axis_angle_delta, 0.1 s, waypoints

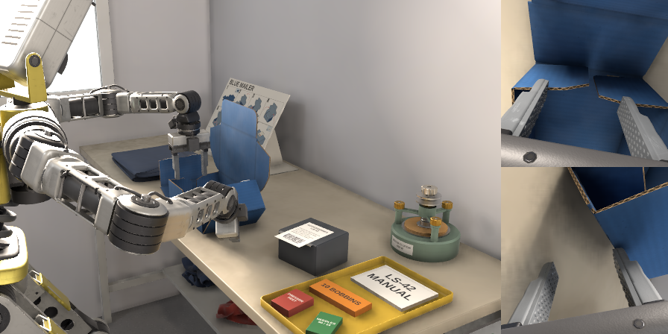R 477 -162 49, 44 63 -64, 22 61 76, 57. L 471 159 88, 1 -1 -100, 100 1 1, 72. Base. Camera 0 -1355 612, 38 87 -31, 92 -40 0

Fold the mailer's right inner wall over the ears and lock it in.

right position: -0.6 5.8 2.4; rotation: -0.60 -0.70 0.38 13.6; gripper: 5.7
left position: -0.1 0.2 -1.5; rotation: -0.05 0.91 -0.42 0.7; gripper: 7.2
base: 0.0 0.0 0.0
